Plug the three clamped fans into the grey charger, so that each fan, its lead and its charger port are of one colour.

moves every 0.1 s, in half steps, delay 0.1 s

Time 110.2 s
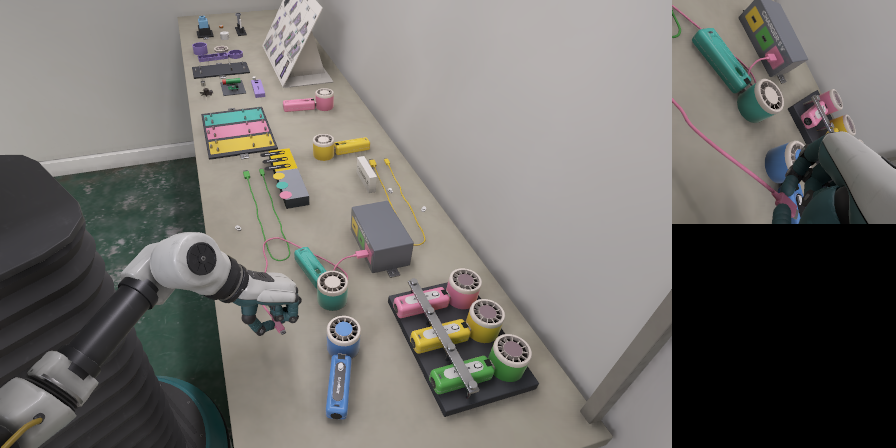C541 R482659367518596480577499564002t518534606i519557608m507545563r490542557l478542551e411619296

R534496544500462500500
R536496540502462500500t501505498i501495497
R539496534502462500500t501506498i501494497
R542496529502462500500t501507497i501493496r500501499
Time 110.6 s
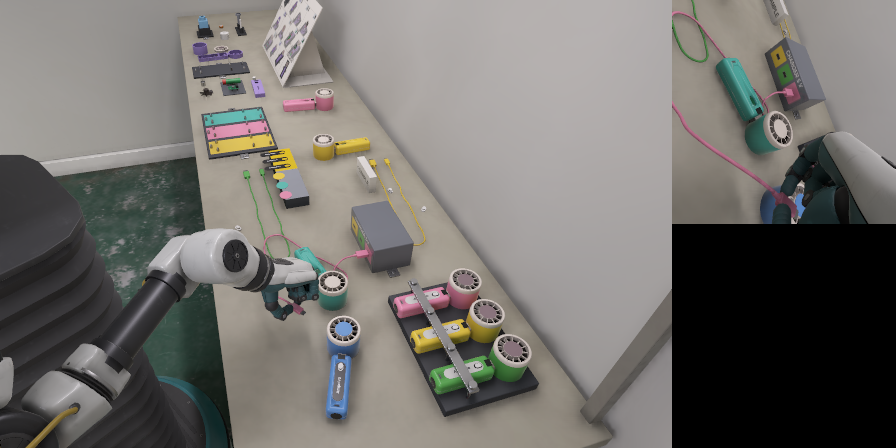C541 R489658376522596486557499582002t518534606i519557608m507545563r490542557l478542551e422616296

R547494525500462500500t501508497i501492496
R550492520500462500500t501509496i501491495m500500499
R552492516502462500500l500500499
R553492512502462500500i502491495
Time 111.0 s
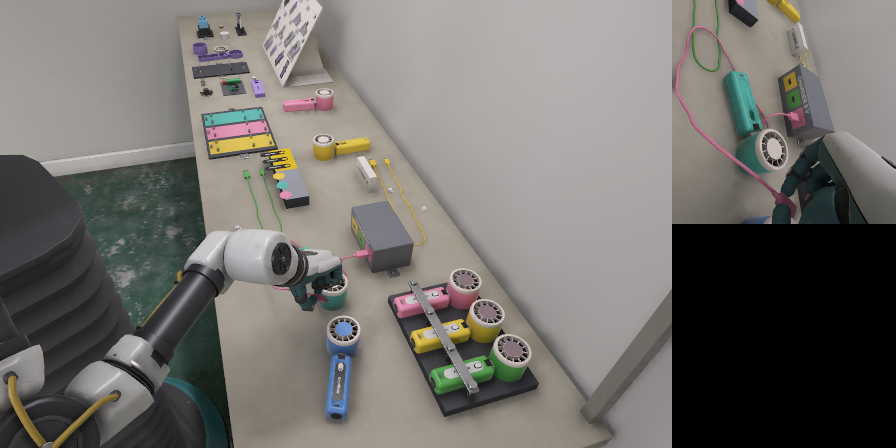C541 R500657380525596492532499595002t518534606i518557608m507545563r490543556l478542551e435608296

R555490510502462500500
R555490510502462500500
R555490510500462500500
R553490510500462500500
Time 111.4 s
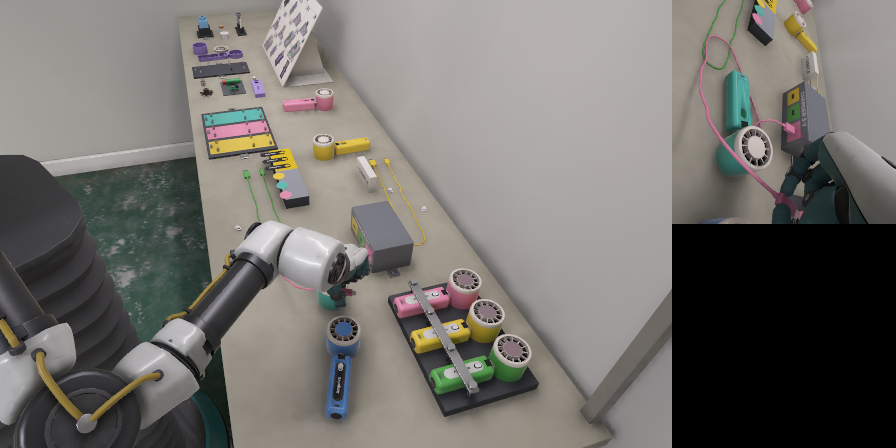C541 R512656382526597500506498600002t518535606i519557608m507545562r490543556l478542551e445605302

R553490510500462500500
R553490510502462500500
R549490511502464500500
R541492510500470500500
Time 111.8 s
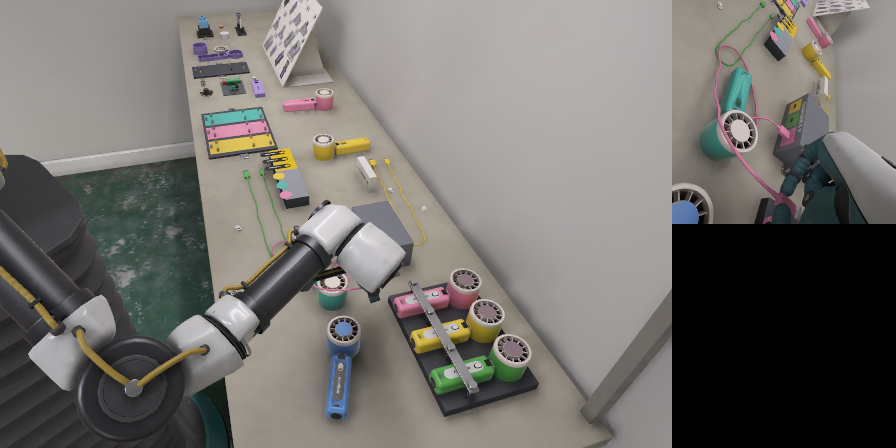C541 R523655384525597508479497598002t518534606i519557608m507545562r490543556l478542551e453607316

R527494506500478498500t501506497i501494496
R514494504500486498500t500504498i500496497
Rm500500501l501500501
Ri500496498
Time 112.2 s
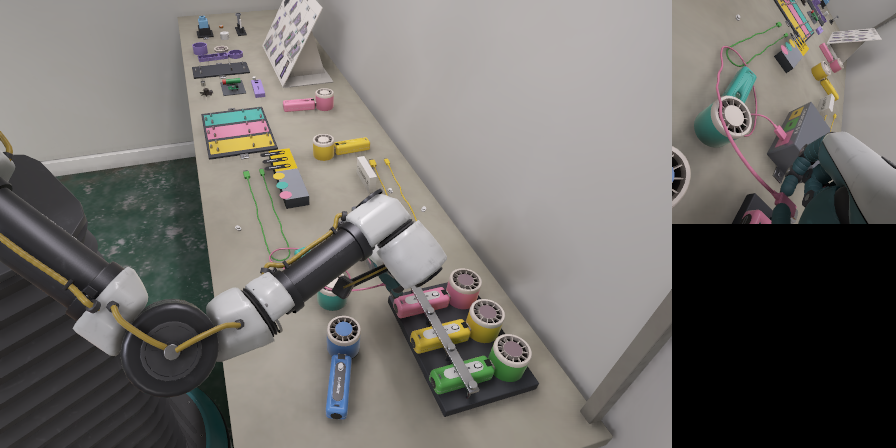C541 R529654386524596512465497594002t518534606i519557608m507545562r490543556l478542551e457607324

Rr500500501
hold
hold
hold
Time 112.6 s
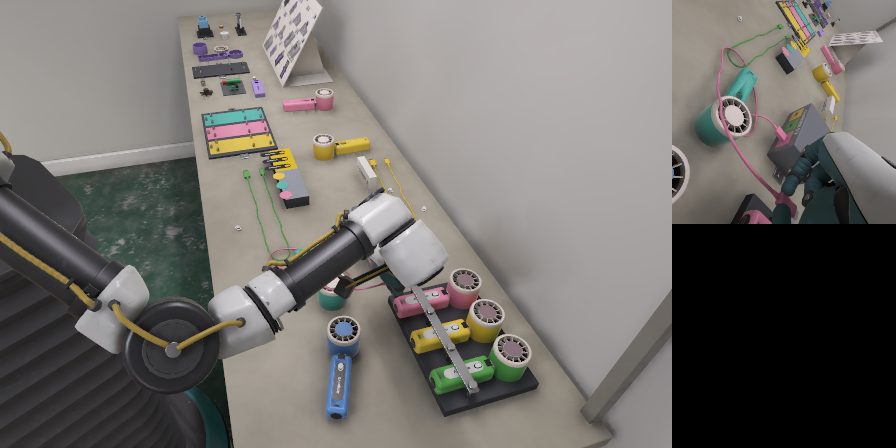C541 R529654386524596512465497594002t518534606i518558608m507545563r490543557l478542551e457607324

R496496497
hold
R496494497
R496496499
hold
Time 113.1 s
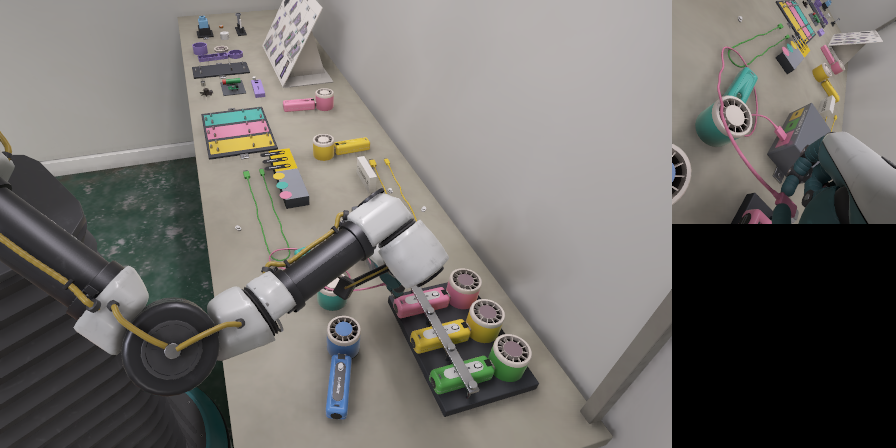C541 R528654385524596512465497594002t518534606i518558608m507545563r490543557l478542551e457607323

hold
R494506499
R492516499500502502500
R486532498
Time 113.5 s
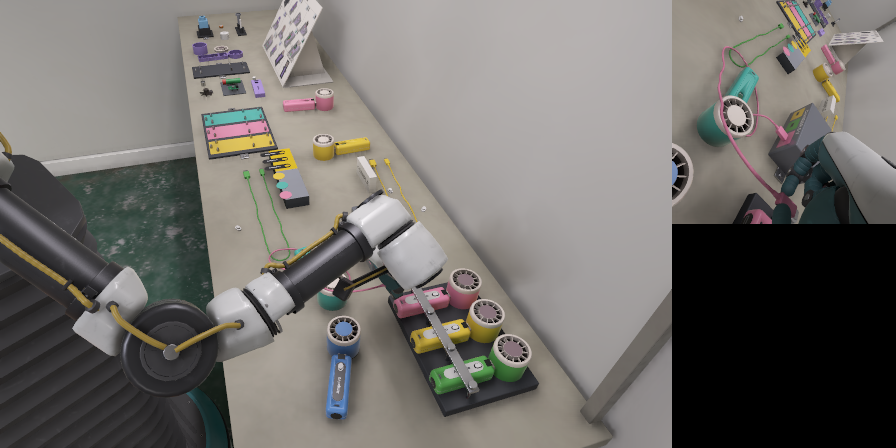C541 R528656385523597512466497594002t518534606i518558608m507545563r490543557l478542551e456608323

R486542498500502502500
R488548498
R494548499
R498548500
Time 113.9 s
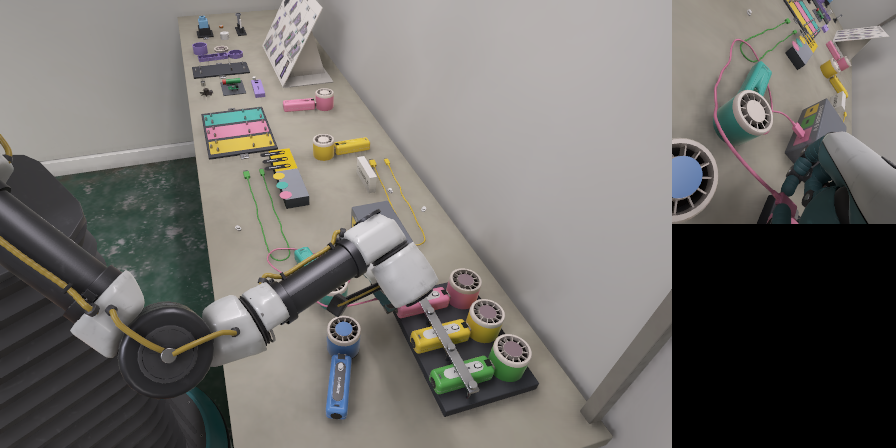C541 R526666384522597511466497594002t518534606i518558608m507545563r490543557l478542551e454611325

R500544502
R502530502
R502516502500502500500
R502504500
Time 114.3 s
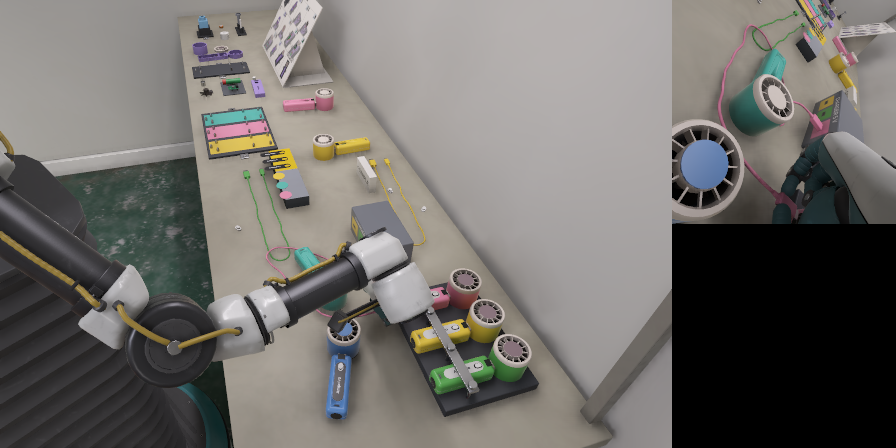C541 R527674385522597511467496594002t518534606i518558608m507545563r490543557l478542551e454613330

hold
hold
hold
R498496500504498501500
R500496500506498503500
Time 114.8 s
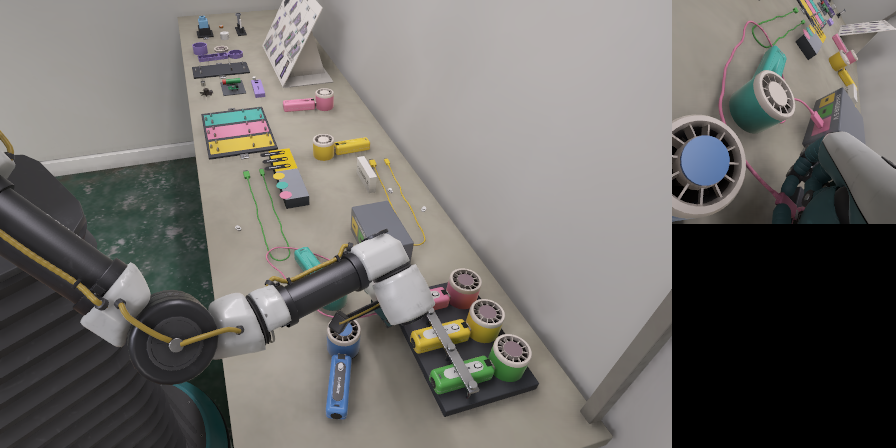C541 R527674385522597512467496594002t518534606i518558608m507545563r490543557l478542551e454613330

hold
R500496502502500502500
hold
R500496502
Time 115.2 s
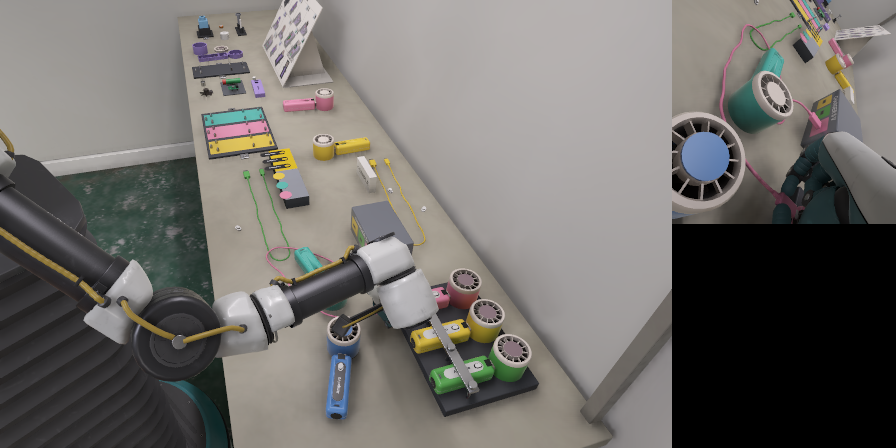C541 R527674385520597514466493594002t518534606i518558608m507545563r490543557l478542551e455612331

R502496502
R502496502
R500496500
R500496500
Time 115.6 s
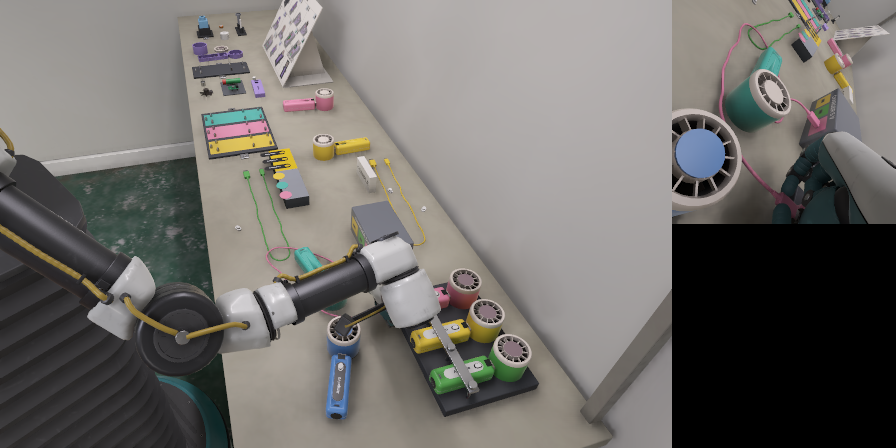C541 R528674385520597514466493594002t518534606i518558608m507545563r490543557l478542551e455612332

hold
R500496502i501494497
Rt500505498i501493496
Rt500506498r499500499
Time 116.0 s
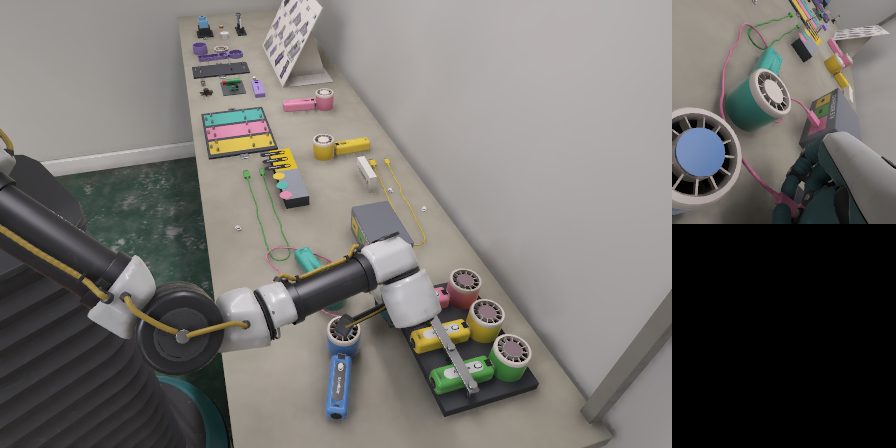C541 R528674385520597514466493594002t518534606i518557608m507545563r490543557l478542551e456612333

Rt501507497i502492495
Rt501508497i502491495l500500499
Rt500509496m500500499
Rt500507497i501492495
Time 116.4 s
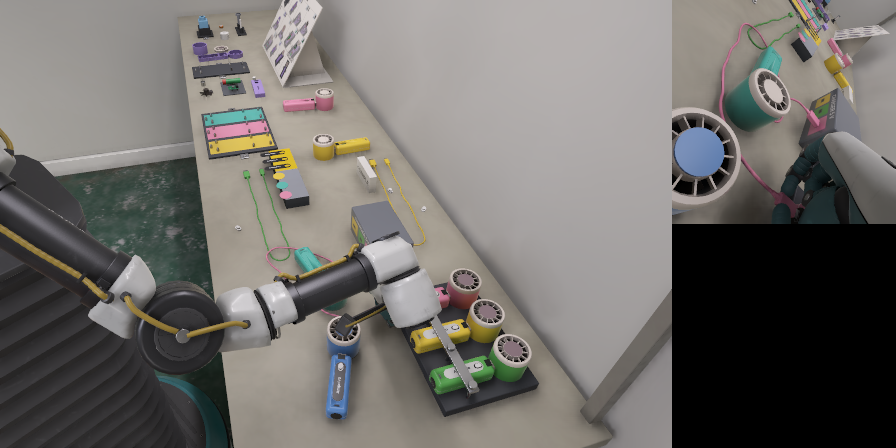C541 R528674385520597514466493594002t518534606i519557607m507545563r489543556l478542551e456612333

Rt500508497i501491495
Rt500509496
Rt500511494i502489493m500500501l500500501
R500498500t502518489i504483488r500500501
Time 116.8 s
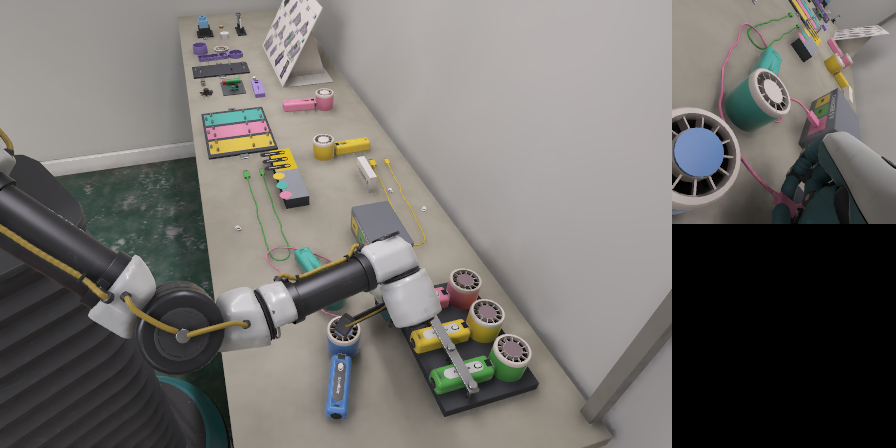C541 R528674385520597514466493594002t518534607i518557607m507545562r489543556l478542551e456612333

R502498502t502522486i505480485
R504496503l501500500
Ri505479485r500500499
hold
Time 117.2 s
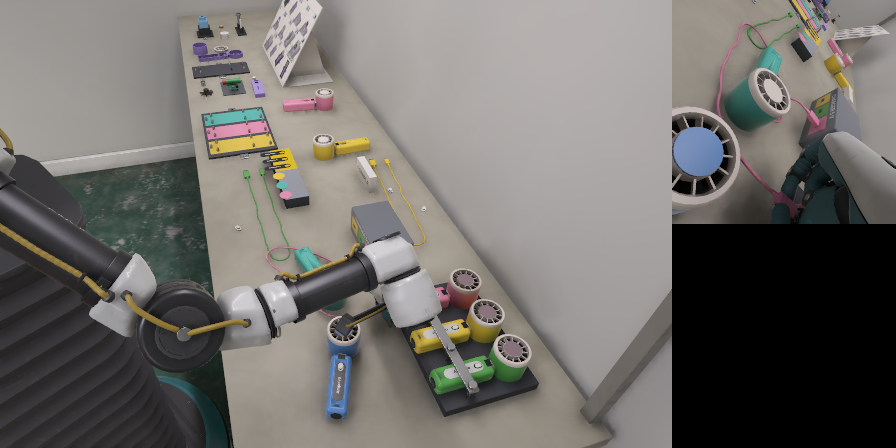C541 R528674385520597514466493594002t519535607i518557607m507545563r490543557l478542551e456612333

Rm500500499
hold
hold
R504498501
R506498501500498498500
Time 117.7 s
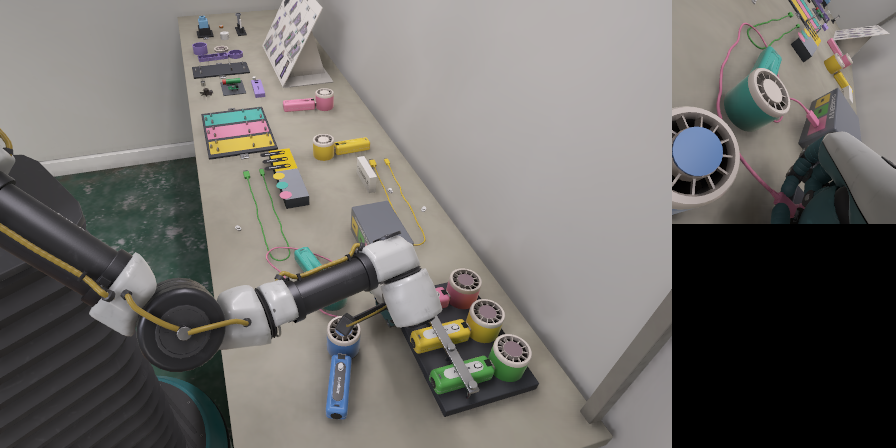C541 R528674385520597514466493594002t519534607i519557607m507545562r490543556l478542551e456611334

R508496503
R506496503
R504496503500500500500
hold
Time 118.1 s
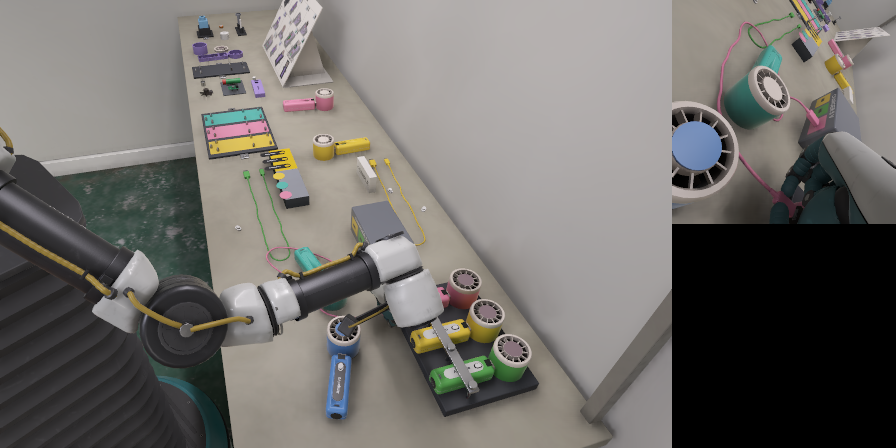C541 R529674386520597515465493594001t520535607i519557608m507545562r490543556l478542551e457611335

hold
hold
hold
hold
R504494501500498500500
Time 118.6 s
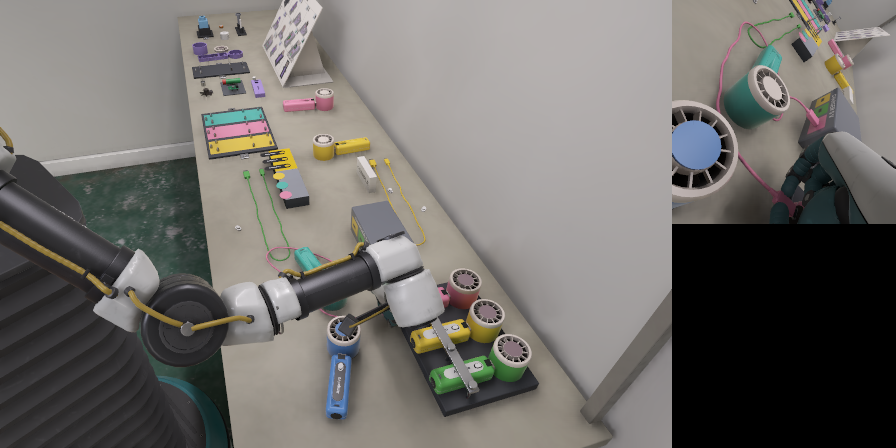C541 R529674386520597515465493594001t520534607i519557608m507545562r490543556l478542551e457611335

hold
R504494501500498500500
hold
hold
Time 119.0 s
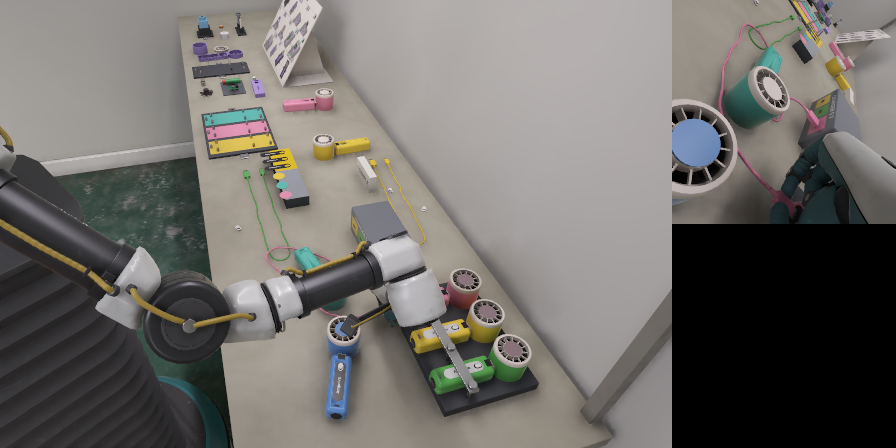C541 R529674386520597515464493593001t520535607i518557608m507545562r490543556l478542551e457610336

R504494501500498498500
R506494501
R508494501
Rt499522486i505479484
hold
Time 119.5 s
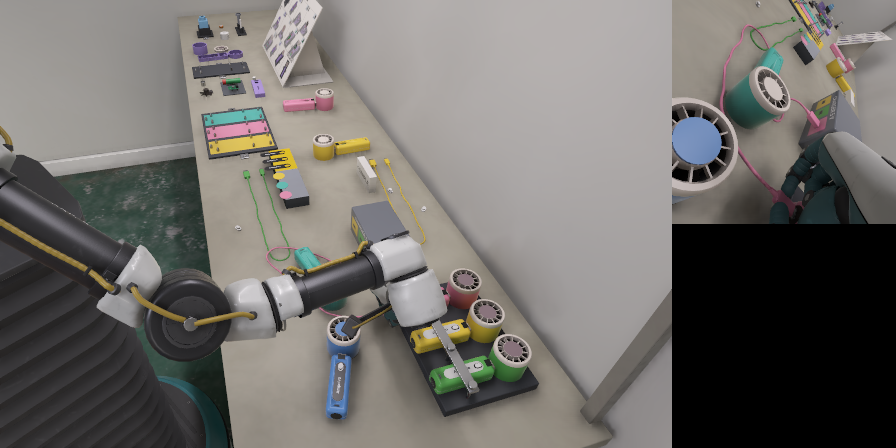C541 R529674386520597515463493593001t520535607i519557608m507545562r490543556l478542551e458610336

hold
R502496502
R496496501t499517490i504483489
Rt499506497i501494497
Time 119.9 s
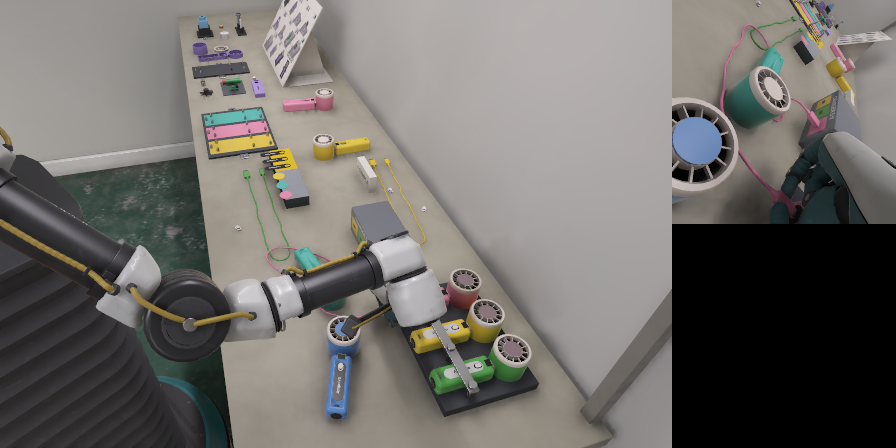C541 R529674386520597515463493593001t520535607i518557608m507545562r490543556l478542551e457611335

Rt500499500i500501500
R496496501t501496501i500503500
R496496501500498500500i500504500
hold
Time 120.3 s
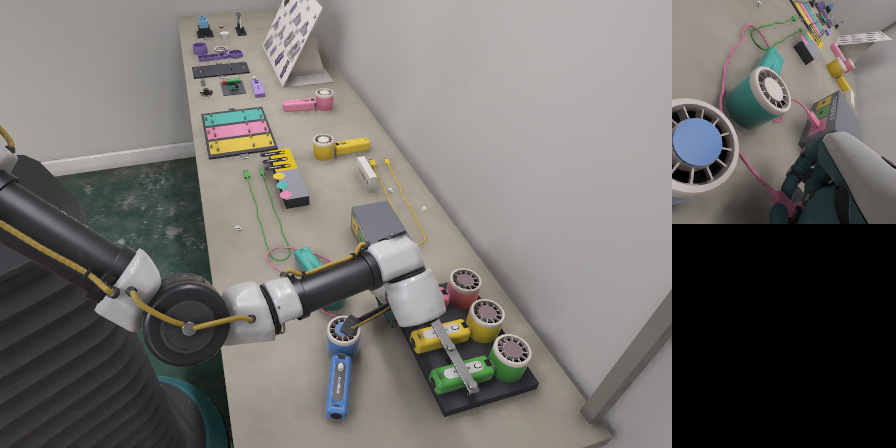C541 R529674386520597515463493593006t520532608i518560608m507545562r490543556l478542551e457611335

Rt499500499i500502500m500499502r500499502l500499501
Rt498501499m500499507r500497503l501498503
Rm500498507r500498506l501498505
R488498498t498500499i499501500m500499507r500500504
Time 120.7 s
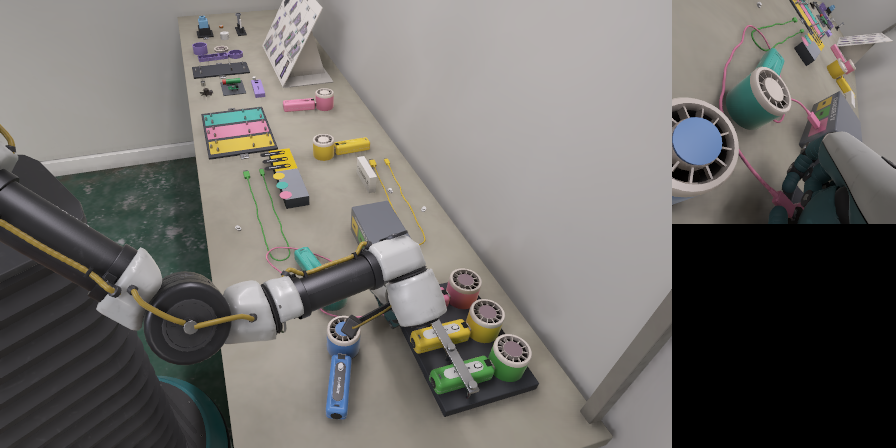C541 R529674386520597516462493592006t519532607i518561608m507544568r490541559l478540554e457611335

R481500495m499500505r500500503
R479502495t499500500r500500502l500500502
R482500495m500500502r500500502
R488498498m500500502r500500502l500500502
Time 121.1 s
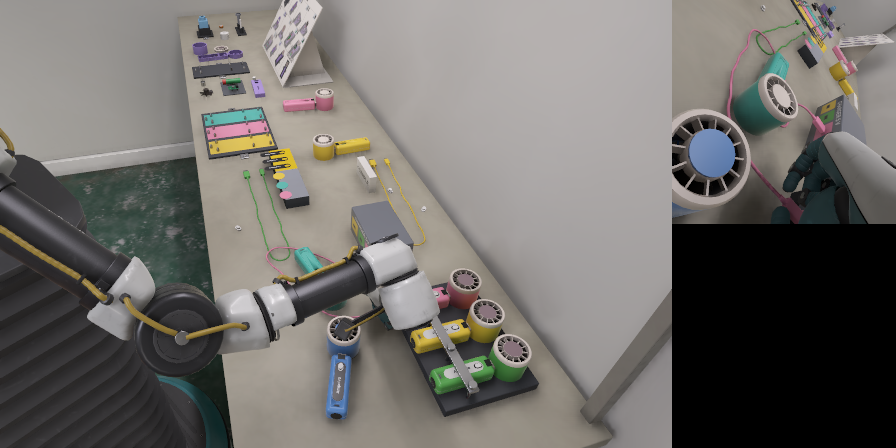C541 R526675385520597515462493592006t518532606i518563608m506543573r490541563l478539557e455612331

Rr500500502
Rr500500502l501500502
hold
Rr500499501
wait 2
Rt500505500i501495500
hold
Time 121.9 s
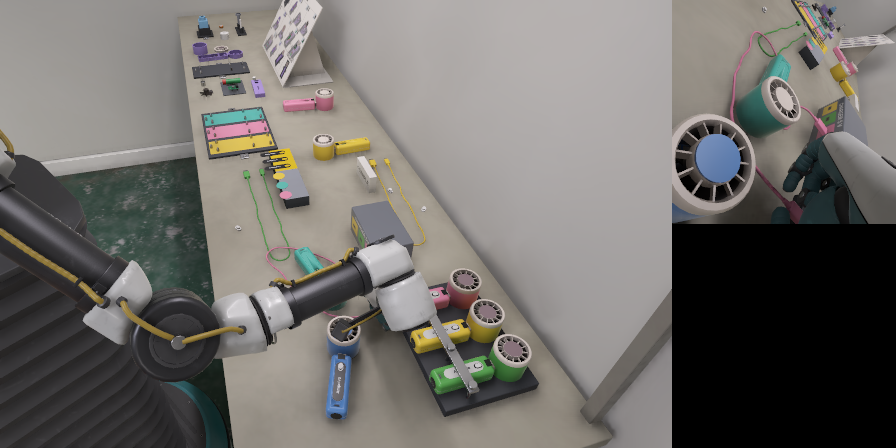C541 R525675385520597516462493592006t518532607i518563608m506543574r490540566l479539559e454612331

Ri501495500
Ri501495500
Ri500495500
Rt500496500i500495500
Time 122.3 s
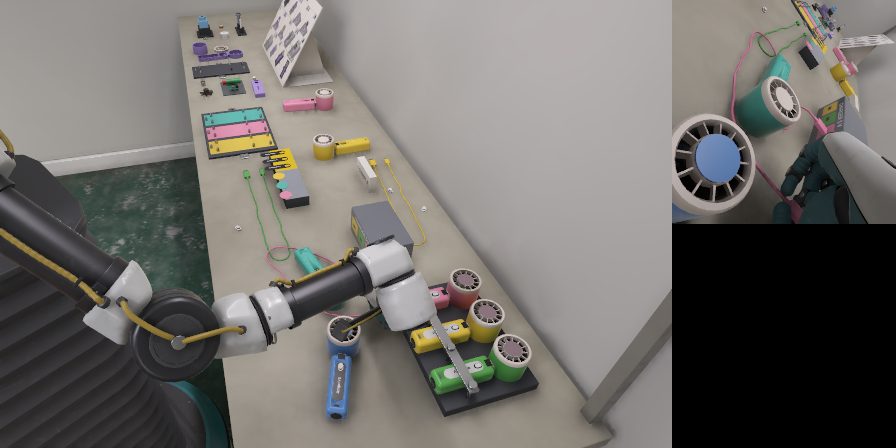C541 R525675385520597516462493592000t518536607i519556608m506543574r490540566l479539559e454612331

Rt500499499i500498499
Rt500504497i501496497m500500498r500500499l500500499
Rt500506497i501495497m500500497r500500497l500500497
Rm500500497l501500497
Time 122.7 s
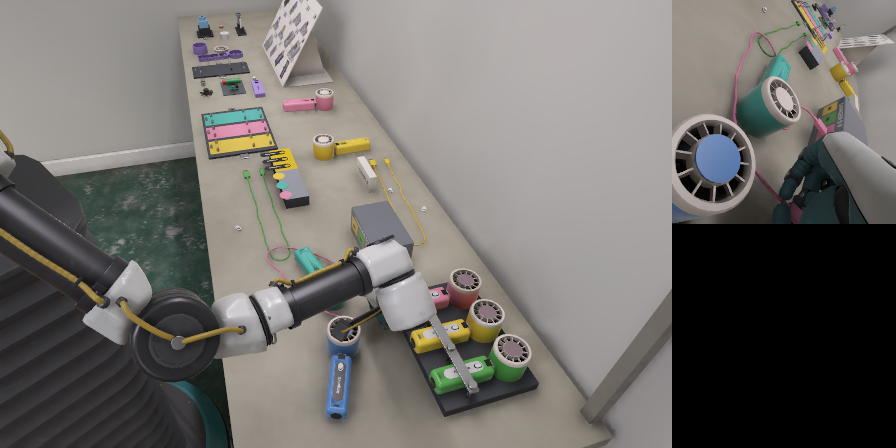C541 R525675385520597516462493592000t518536606i519553607m506543573r490540565l479539559e454612331

Rm500500497r500500497
Rm500500497r500500497l501501498
Rt500504498m500500497l500500498
Rm500500497r500500497l500500498
Ri501496498m500500497r500501497l500500498
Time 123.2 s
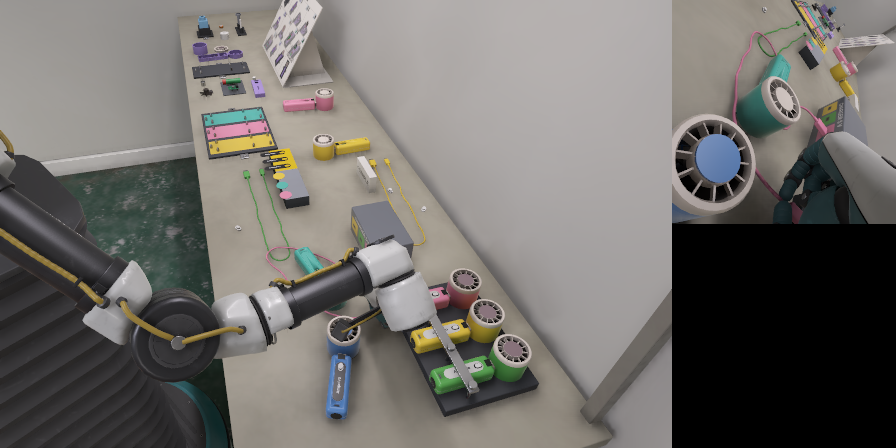C541 R525675385520597516462493592000t518537605i519552607m506543567r490540560l479540554e454612331

hold
R500496502m500500497r500501498l500501498
R502496502
R503496505t500505499m500501498r500501498l500501498
R505496505t500506498i500495497
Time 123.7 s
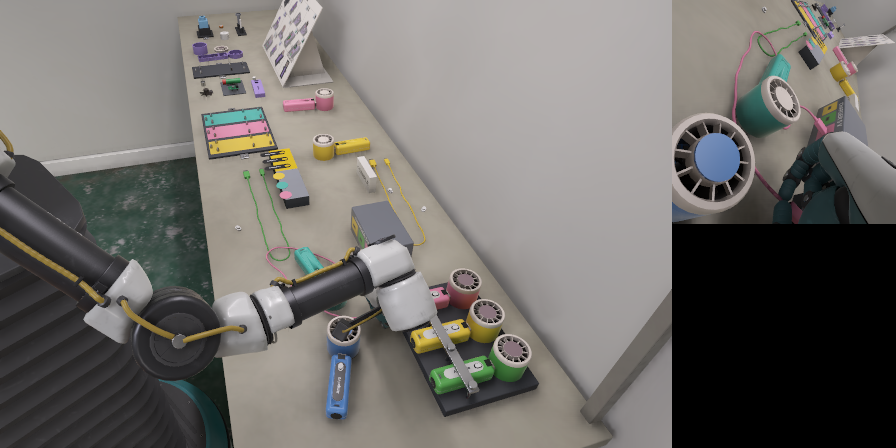C541 R526675385520597516462493592000t519537605i520552607m506544564r490541557l478541552e455612332

Rt500507497i501494496m500501499l500501499
Rt499508496i501493496m500501499r499501499
Rt500509495i502492495
Rt500510495i502491495r500502499
hold
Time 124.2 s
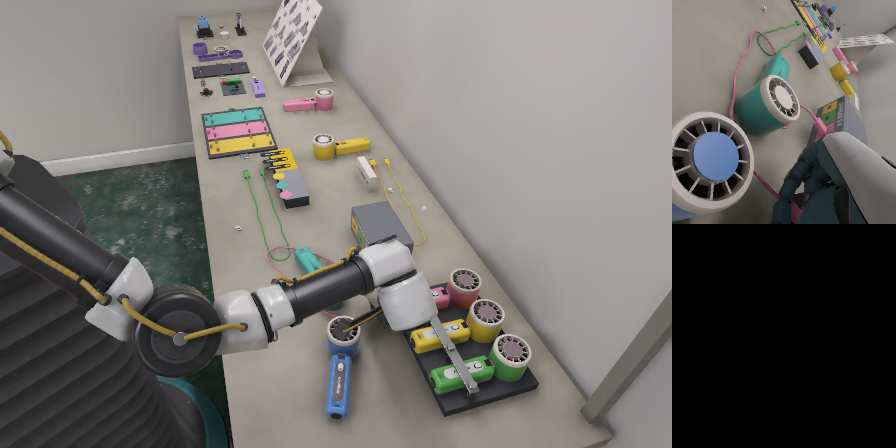C541 R526675385520597516462493592000t519538605i519552607m506545563r490542556l478542551e455612332

R500496502t499507497i501493496r500501500
R496496499t499504499i501495498m500500501r500499501l501500501
R492496499t499503499i501496498m500499503r500499503l501499502
R492498499m500499504r500499504l501499503
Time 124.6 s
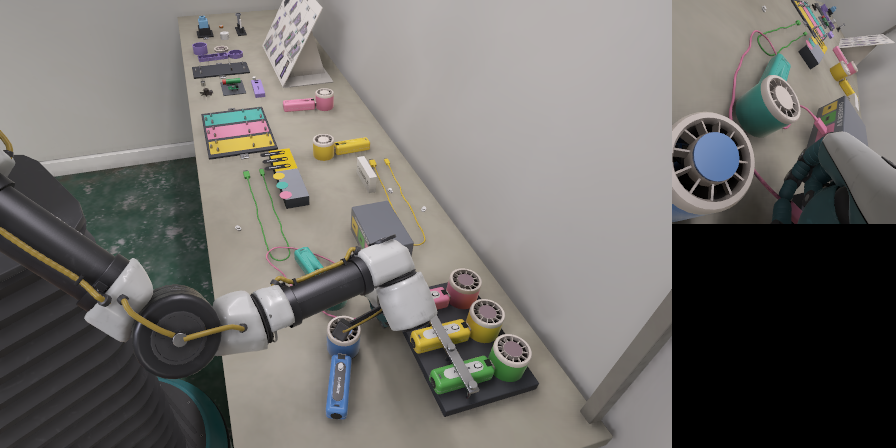C541 R526675385520597516462493592000t519538606i519552608m506545563r490543556l478542552e454612331

R492498499m500499504r500499503
Rm500500502
Rm500500499r500500499l500500499
hold
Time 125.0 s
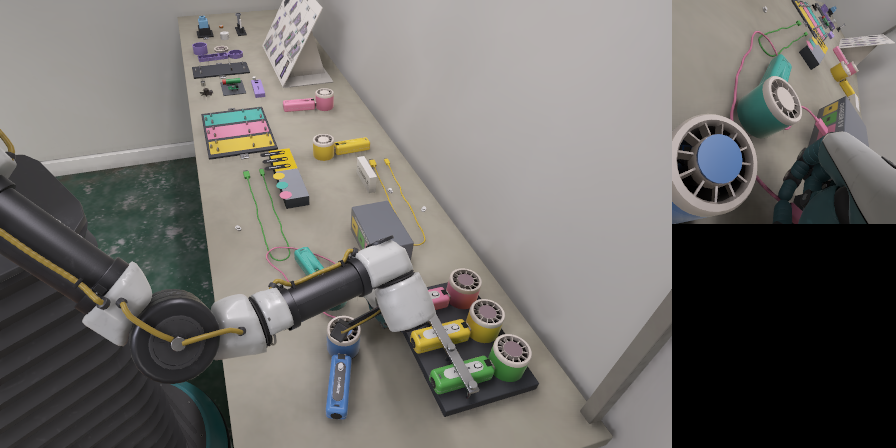C541 R525675385520597516462493592000t518538606i519552608m506544566r490542559l479541554e454613330

Rm500500499
R496496499500500502500m500500501l500500501
R498494500495494509500r500500501
R498494500491488519500m500500502r500500502
R500492502491486521500
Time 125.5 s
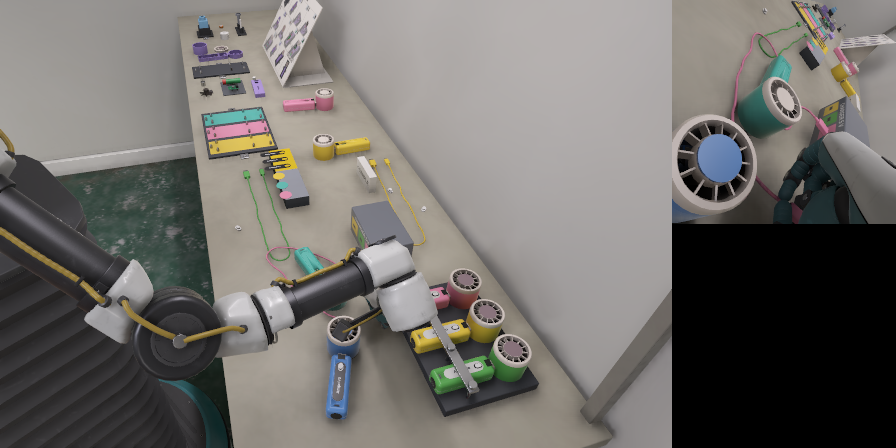C541 R525675384515598514460493591000t518538606i519552608m506544567r490542559l478541554e457611336

R502492502491488521500l501500501
R498492502494490515500m500500501r500499501
hold
hold
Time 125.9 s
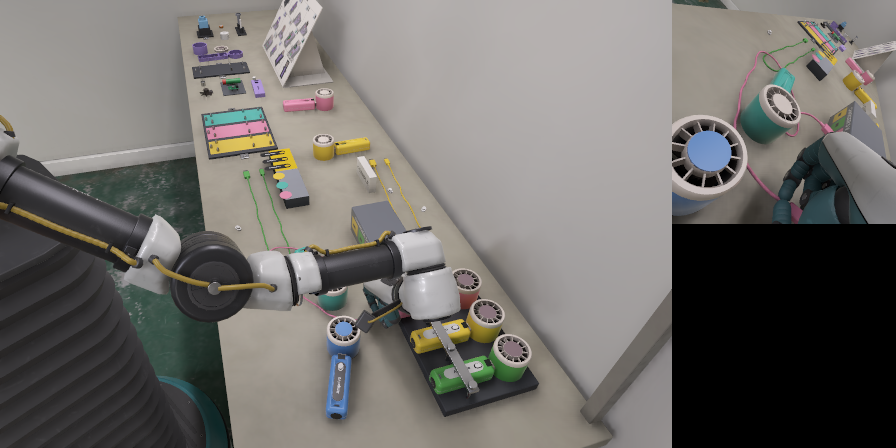C541 R525675384501600510454492588000t519537606i519552608m506544568r490541561l479540555e464603349

R496494499
hold
hold
Rm500500499r500501499
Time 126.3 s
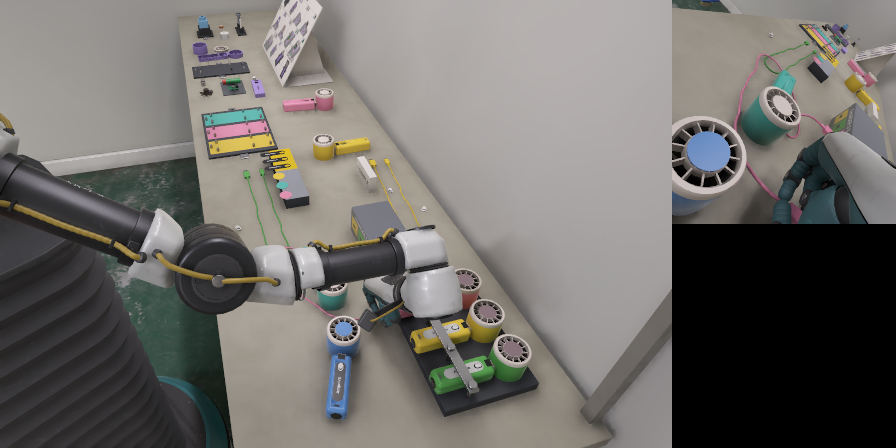C541 R525675384501600510454492588000t519537606i519552608m506544568r490541561l479541555e464603348

Rm500500498r500501498l500500499
R498494502500502502500
R499494504
R503494507502502502500
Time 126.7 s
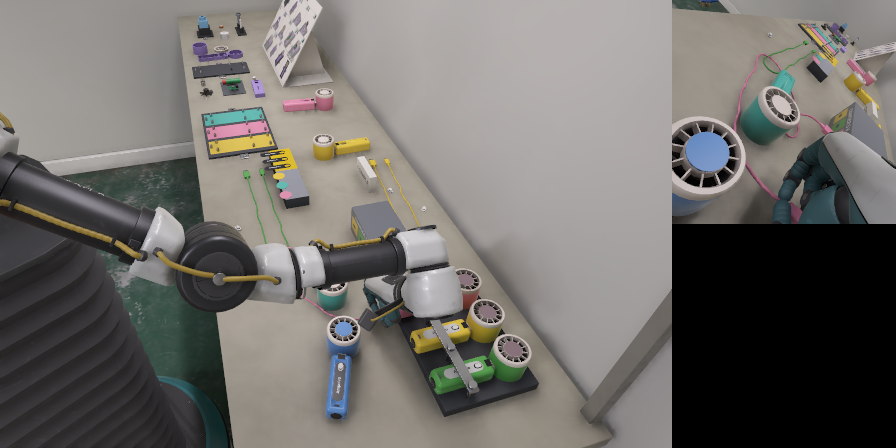C541 R525675385500600510455491589000t519537606i519552608m506544566r490542559l479541554e465602350

R505494505m500500501r499500501
R505492505t498504498l500500501
Rt498505497i501495497e517462525
R501490506l501500500
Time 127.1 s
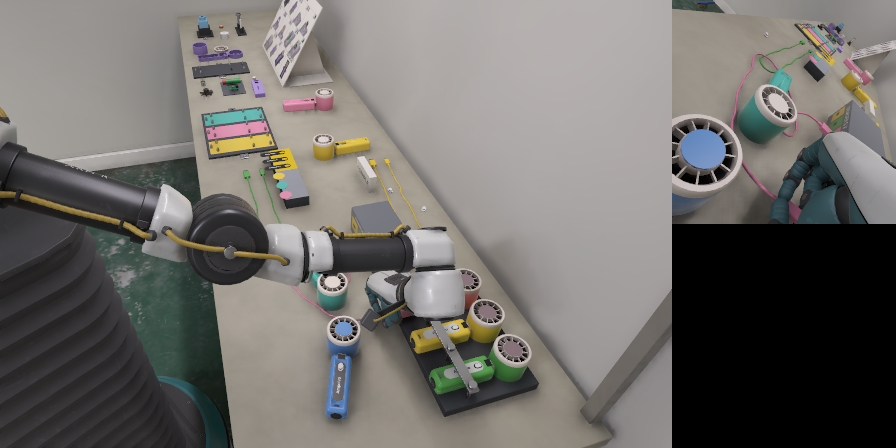C541 R526675385500599510455491589000t521538606i520552608m506544567r490542560l478541555e469595356

Rt497506497i501494497m500500499r500500499e500498502
R499492506
Rt497507496i501493496m500501498r500500498l500500498
Rt497508495i501492495r500501498
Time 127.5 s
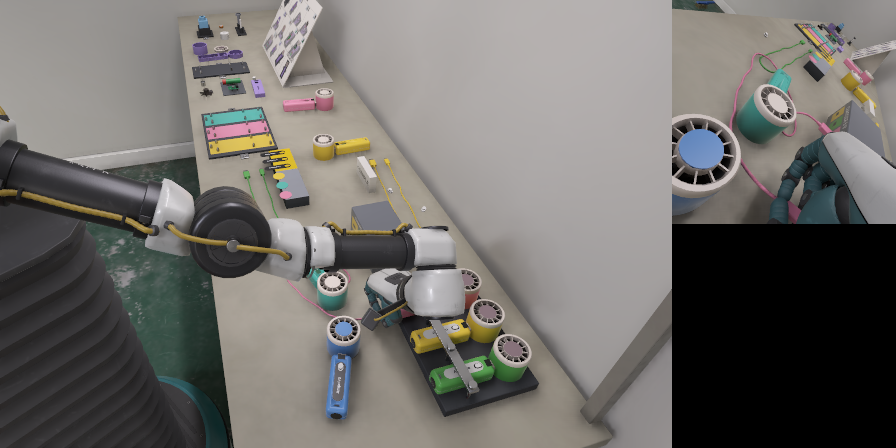C541 R526675385500599510455491589000t522538606i521552608m506544566r490542560l479541554e469595356

hold
Rt497510495i500491495m500500498r500501498l500501499
hold
R499490504t497511494i502490494l500501499
